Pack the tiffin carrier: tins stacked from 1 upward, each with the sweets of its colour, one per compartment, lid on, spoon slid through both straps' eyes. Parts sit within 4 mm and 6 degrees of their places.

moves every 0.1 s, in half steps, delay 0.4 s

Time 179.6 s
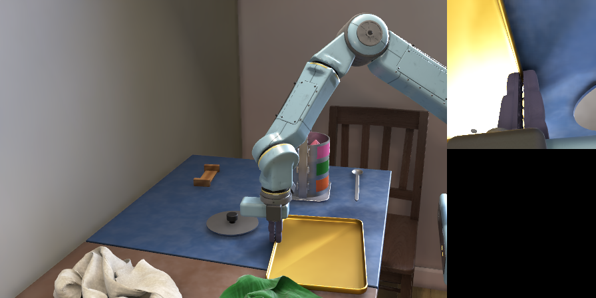C519 R523642500499600500403499523002e575536529

R509500540500506500500
R509500534
R506500523500502500500
hold
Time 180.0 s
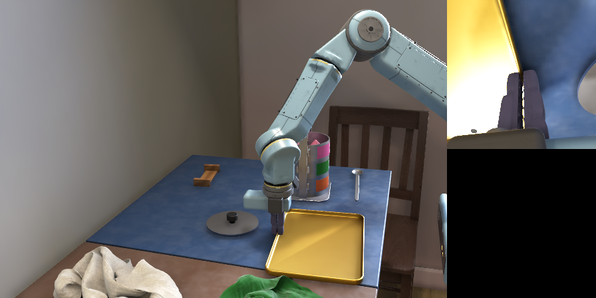C519 R525642508499600501404499527003e577534534

R500500500500500500510
R500500500500500500505
hold
hold
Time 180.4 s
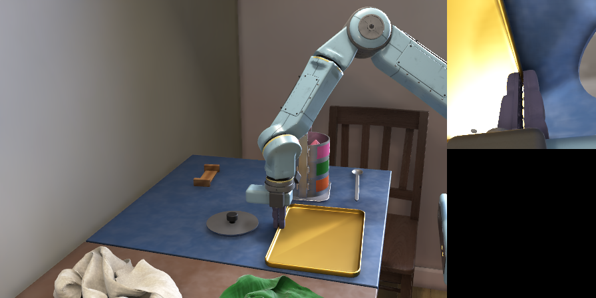C519 R527642516499600500405499530002e579533538

hold
hold
hold
hold
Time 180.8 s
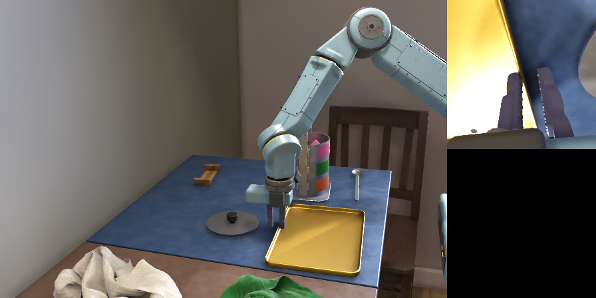C519 R527642516499600500405499530016e579533538

hold
R501480499
R508460500
R531446508
R557440519500498500504
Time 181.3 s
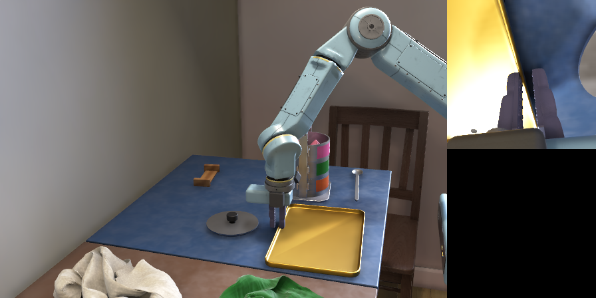C519 R527642516499600500405499530011e579533538

R571440531
R574440539500498500500
R572442546
R571442553500498497500
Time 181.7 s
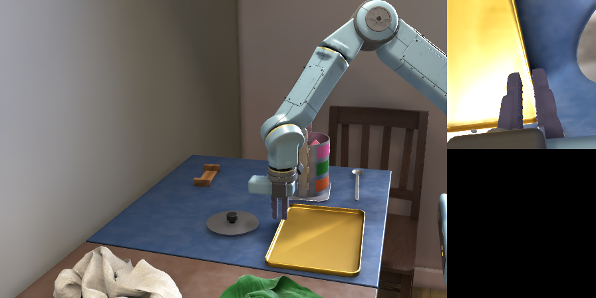C519 R528637516499600500405499530011e585528538

R565444562500496497500
R560446568
R553448572500498500500
R549450579500498500500
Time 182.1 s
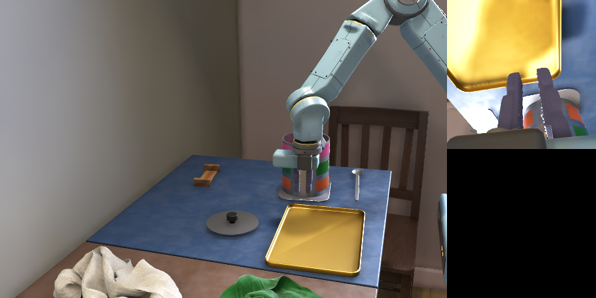C519 R546622525499600501404498529015e602514541

R542454586500498500500
R534460590499498499500e552490515
R525472592499498499500e536500527
R518484593
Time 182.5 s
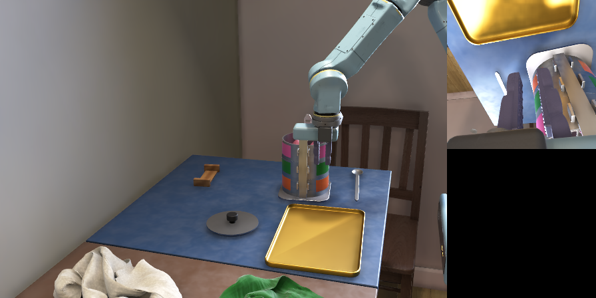C519 R559610539499600501404499527015e621505543

R509504568501498499500
R503520537
R499516513
hold
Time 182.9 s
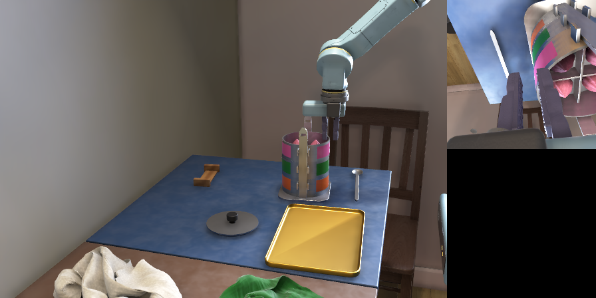C519 R567602556500600500403499525015e632503546

hold
R500518500
R500536500
R496536499
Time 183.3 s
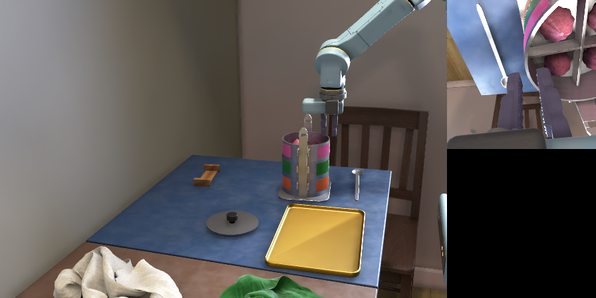C519 R569603569500600501403500524015e632505551

R492526500
R496514501
R499506501
hold
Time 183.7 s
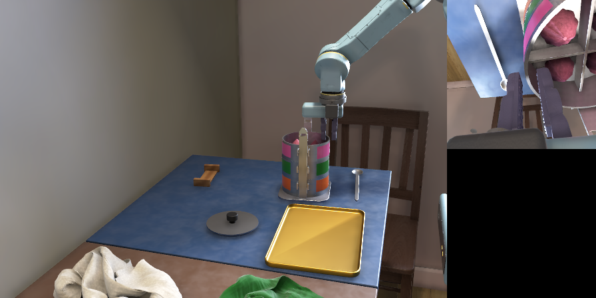C519 R569606569500600501403500524015e631506553

hold
R500500500500500500485
hold
hold
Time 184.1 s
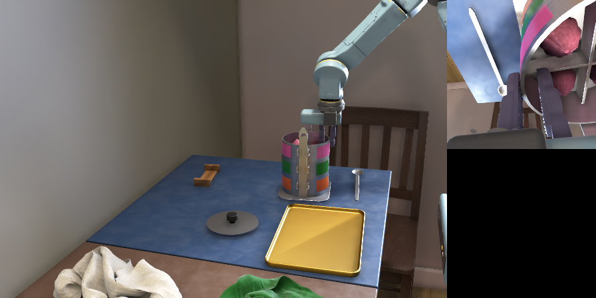C519 R567611569500600501403500524015e628508555

hold
hold
hold
hold
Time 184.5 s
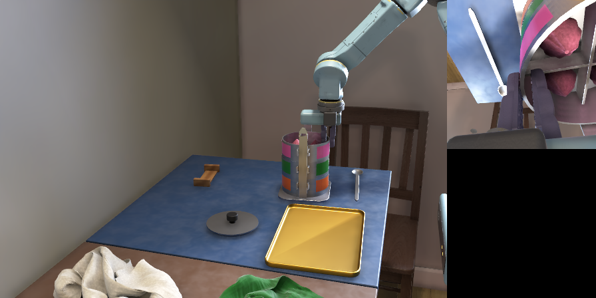C519 R567611569500600501403500524004e628508555

R499490501
R499478501
R499454501
R500432500
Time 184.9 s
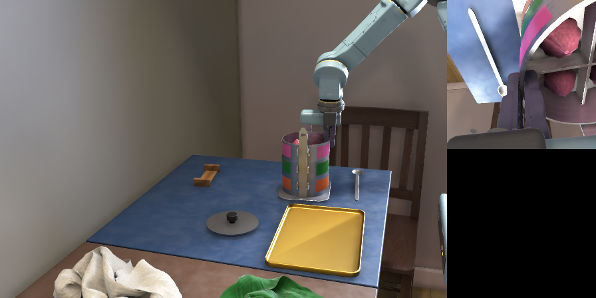C519 R567611569500600501403500524003e628508555

R500424500
R499426501
R499426501
R493434501
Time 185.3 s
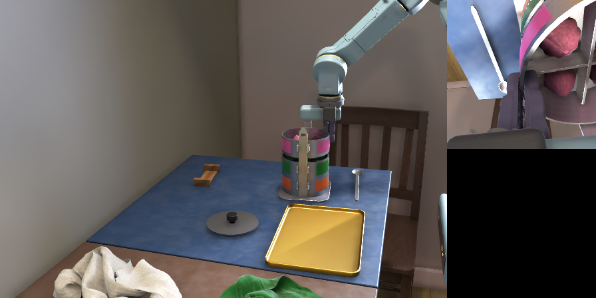C519 R567606569501600501403501524003e630506553

R463470509
R429512523
R414540533
R415548532
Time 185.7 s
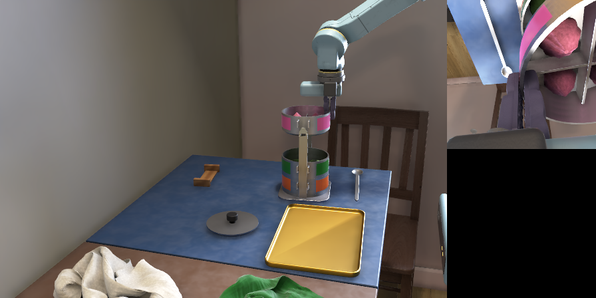C519 R567591569501600501403500524003e636502545

R415554526
R417562519e427562549
R421568503
R428572488
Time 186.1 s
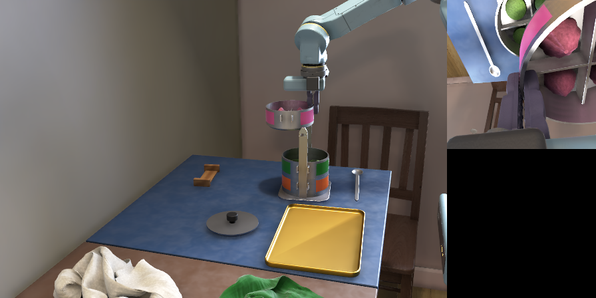C519 R557588573501600501403501524003e627507553

R436574468
R445578456
R459576448
R471572449
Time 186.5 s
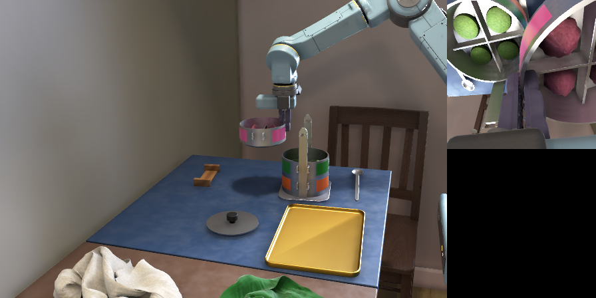C519 R537603578501600501403501525003e610521563

R484562459500500503500
R490554470
R497538483
R499524493
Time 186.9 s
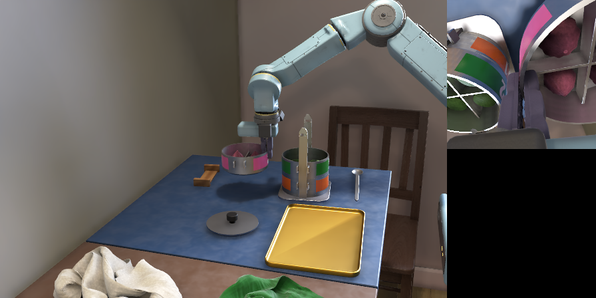C519 R524619569501600501403501524003e596531563

R500510497
hold
hold
hold
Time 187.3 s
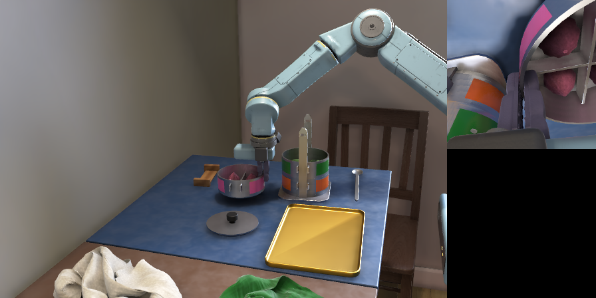C519 R522632562500600501403500524003e590537562

R500504500
R500510500
R500512500500500503500
R500510500501500504500
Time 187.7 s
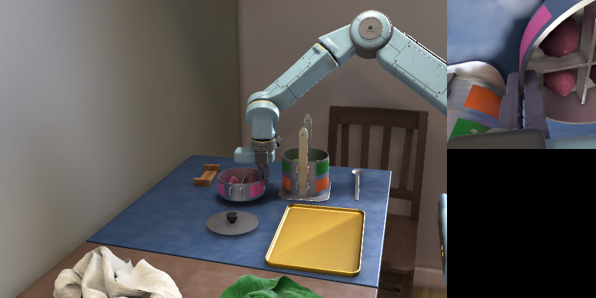C519 R522633562500600501403500524003e589537562

R501508501
R500506500500500500510
R499502501500500500506
hold
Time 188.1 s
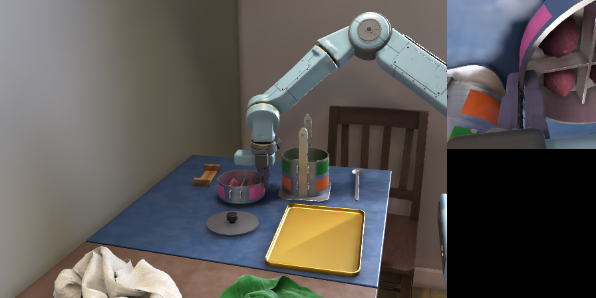C519 R522635562499600501403499524003e589538563

hold
hold
hold
R500492500
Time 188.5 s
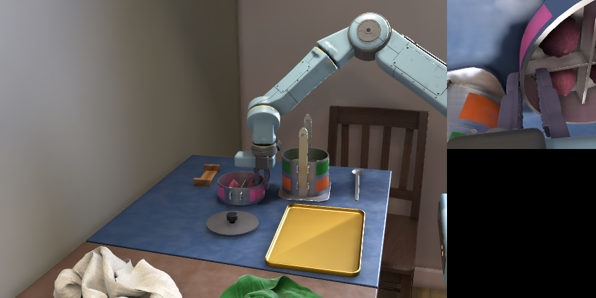C519 R522636562499600501403499524012e589539563

R501480499
R504466499
R506454500
R507436507
R511422517500500500503
R526420531e545462505
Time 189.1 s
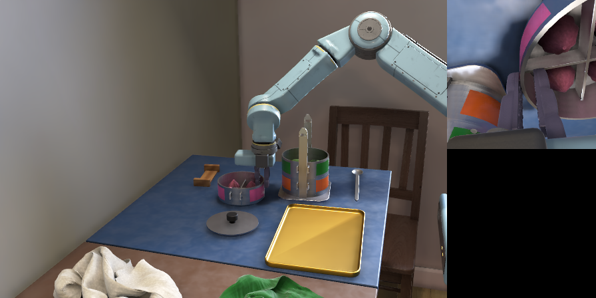C519 R522634562499600501403498524012e589537563

R540430542
R555448549
R571462548
R584482538
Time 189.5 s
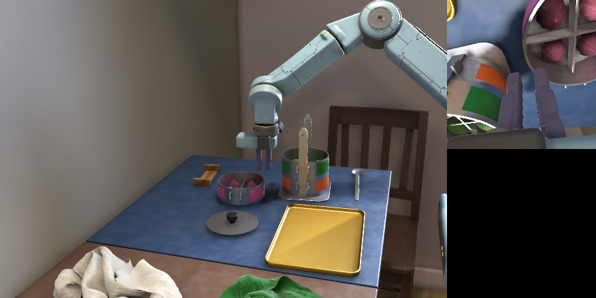C519 R524621564498600501403498524012e595530561

R589496524499498499500
R592508507
R590516491
R583522475
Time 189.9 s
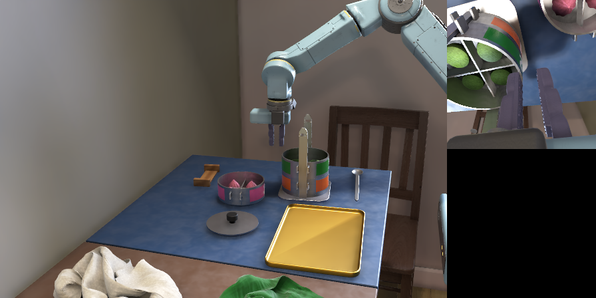C519 R536609573499600501403498524015e608521563

R571524468
R552522470
R531518480
R513510490
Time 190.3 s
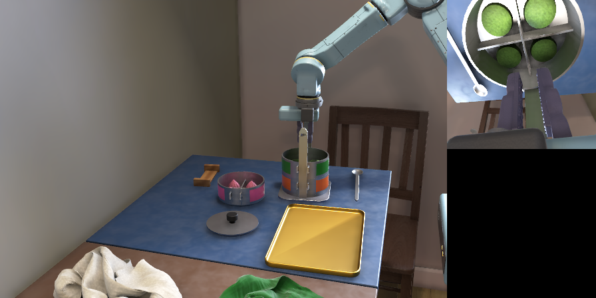C519 R554609576499600501403499523015e622513562

hold
hold
hold
R500518500500500497500
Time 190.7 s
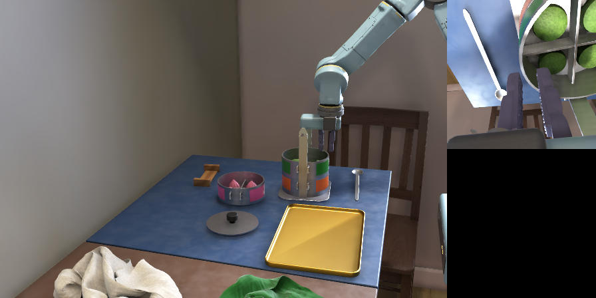C519 R568615569499600501403499523015e628509558

R500536500
R494536500
R494524500
R494514500
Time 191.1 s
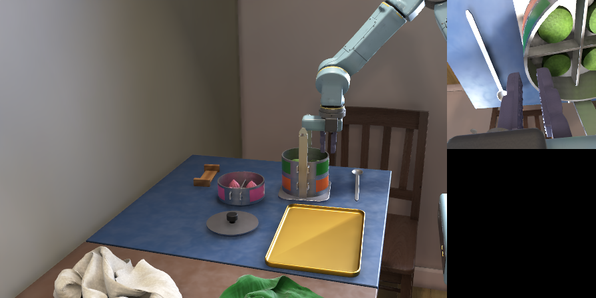C519 R568615569499600501403499523015e628509558

R499508501
hold
hold
R500500500500500500485
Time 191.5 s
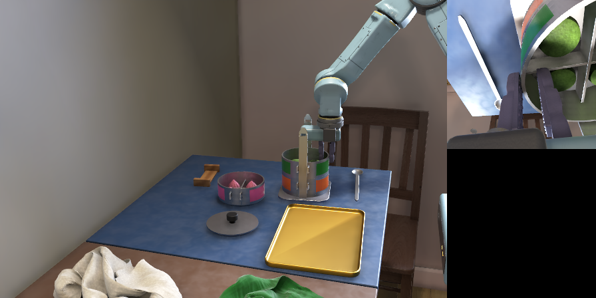C519 R567622569500600501403500523015e623512561

hold
hold
hold
hold
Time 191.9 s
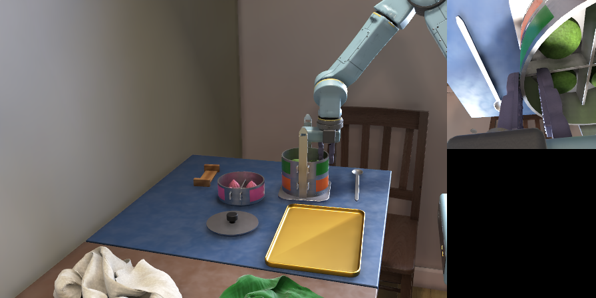C519 R567623569500600501403500523015e623513562

hold
R500498500
R500490500500500500500
R500478500
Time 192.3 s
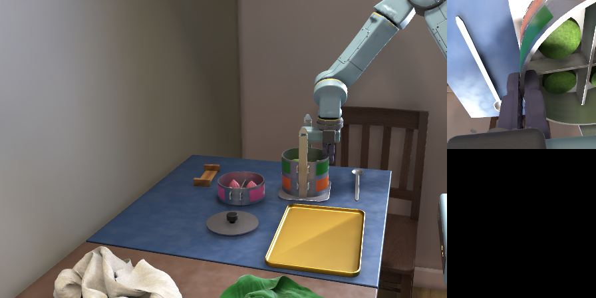C519 R567623569500600501403500523003e623513562

R501466501
R500454500
R499434501
R499420501501502501500e538472470
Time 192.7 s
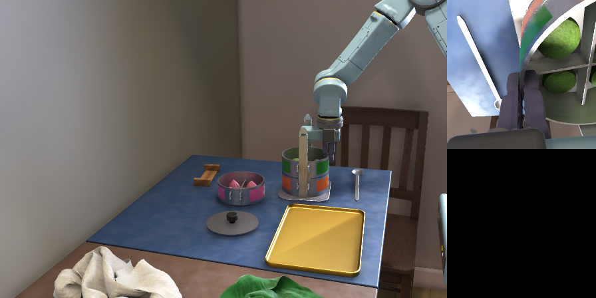C519 R567621569501600500403501524003e623513561

R500416500
R500416500
R500412500
R500418500
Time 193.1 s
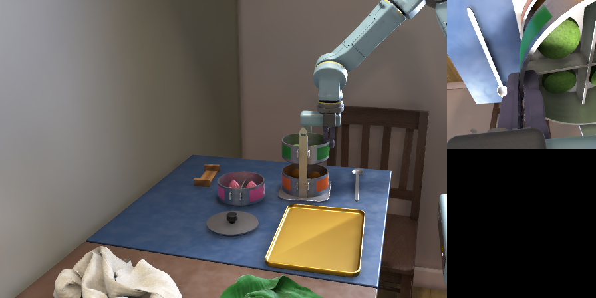C519 R567609569500600501403500524003e628508557

R500432500
R500450500
R500474500
hold
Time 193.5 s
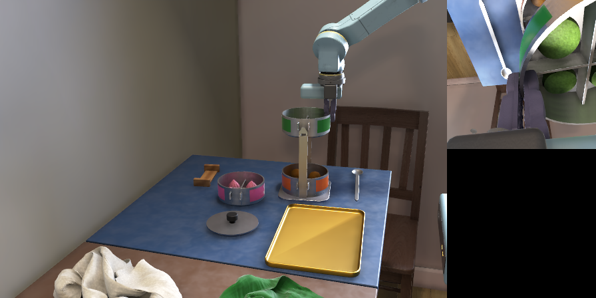C519 R567593569500600501403500524003e636503549

R499500501
hold
R500498500
R499490499
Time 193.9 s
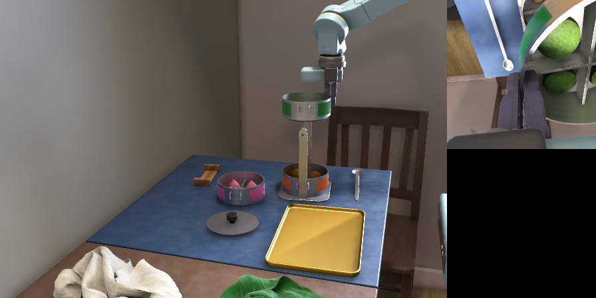C519 R568582569500600501403500525003e638500543

R494482500
R476486502
R456496507
R441520514
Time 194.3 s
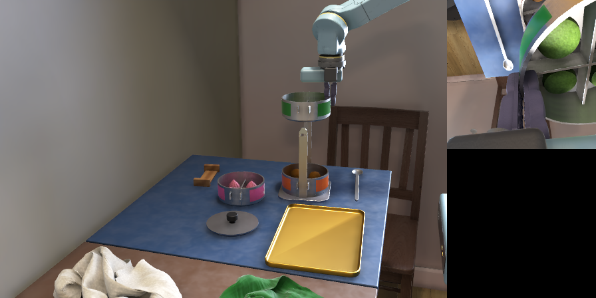C519 R567582569501600501403500525003e638500544

R435542520
R437560527
R438570534
R446574540
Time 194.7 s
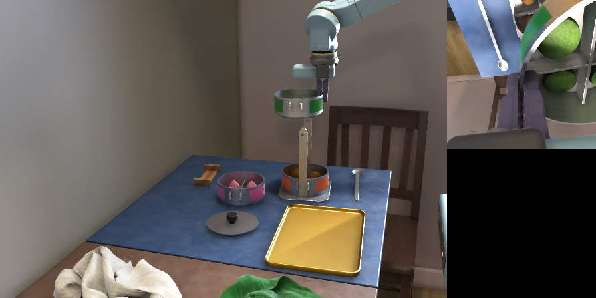C519 R561580570501600501403500525003e635502546

R455576543
R462580550500500503500e456560555
R466580554
R475578557
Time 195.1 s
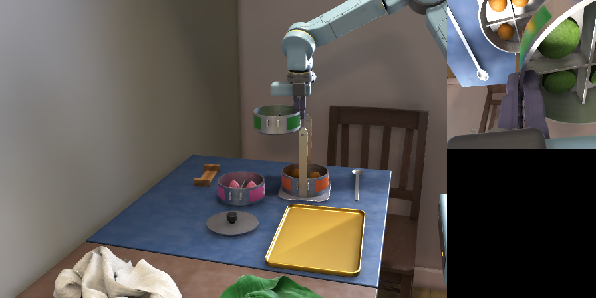C519 R547594577501600501403501525003e622512559

R479578558
R486574559
R493566558
R499554550
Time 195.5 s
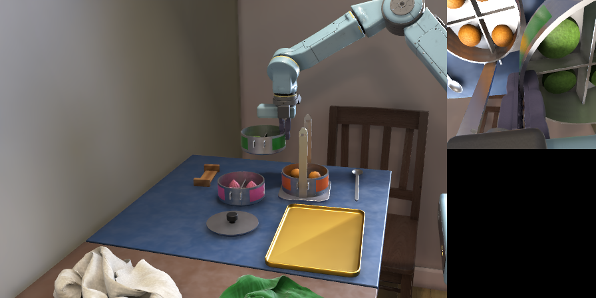C519 R539612588500600501403500525003e611524570

R502542541
R502526527
R502516518
hold
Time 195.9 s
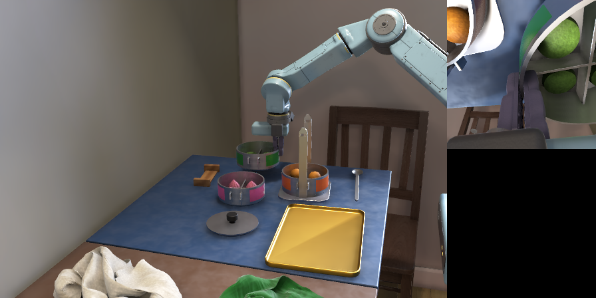C519 R536627600500600501403500524003e605537579

hold
R500498500
hold
R500500500
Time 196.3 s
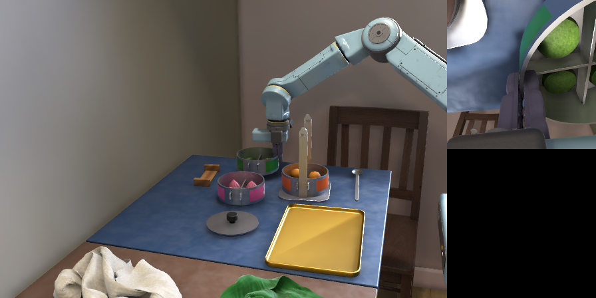C519 R537633606500600501403500524003e604543582

R500506500
R500510500
R500512500
R500512500
R500508500500500503500
R500504500501500501510
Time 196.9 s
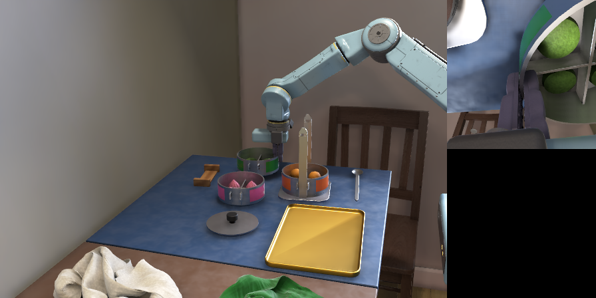C519 R537633606500600501403500524003e604544583

R500502500500500500506
hold
hold
hold
